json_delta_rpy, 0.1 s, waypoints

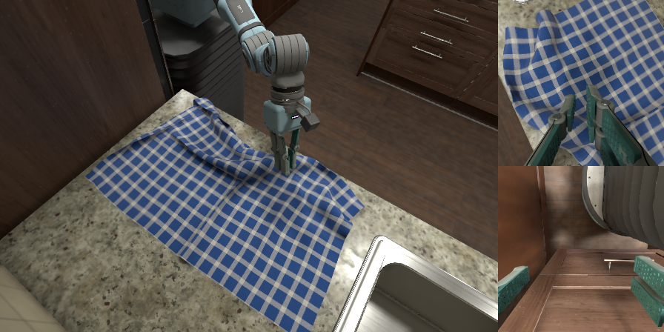R 222 -252 650, 0 0 -100, 0 100 0, 120. L 412 662 1011, 27 31 -91, 89 -45 10, 14. Camera 747 768 1527, -46 -28 -85, -57 82 3

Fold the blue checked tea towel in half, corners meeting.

{"right": {"position": {"x": 0.1, "y": -0.1, "z": -0.5}, "rotation": {"roll": 0.1, "pitch": 0.0, "yaw": 0.0}}, "left": {"position": {"x": 40.2, "y": -36.5, "z": 3.1}, "rotation": {"roll": 1.9, "pitch": -1.9, "yaw": -6.5}}}
